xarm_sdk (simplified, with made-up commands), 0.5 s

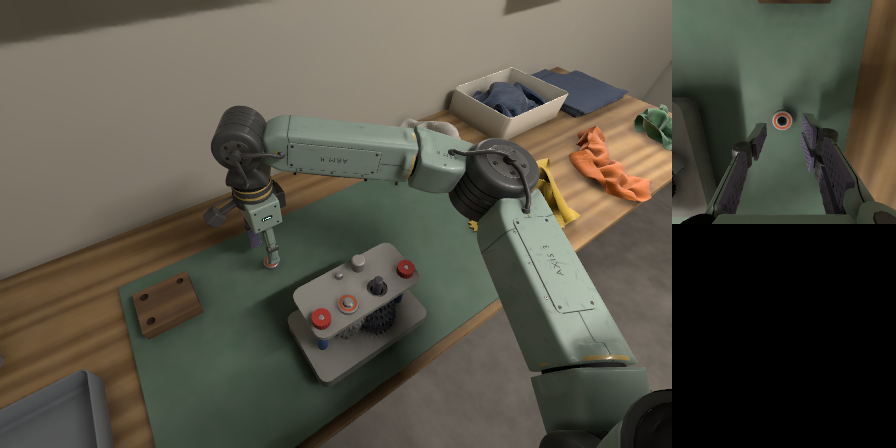R 766 119 908, 0 0 -100, 100 -2 0, 44. Base. Camera 369 227 1421, 54 -37 -75, -55 -83 1
arm.set_servo_cartesian([766.4, 119.0, 908.3, -180.0, 0.0, 88.9])
arm.set_gripper_position(312)
base.move(0.0, 0.0, 0.0)

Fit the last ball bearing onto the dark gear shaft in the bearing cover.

arm.set_servo_cartesian([763.7, 118.1, 888.7, -180.0, 0.0, 89.0])
base.move(-0.2, -0.2, 0.0)
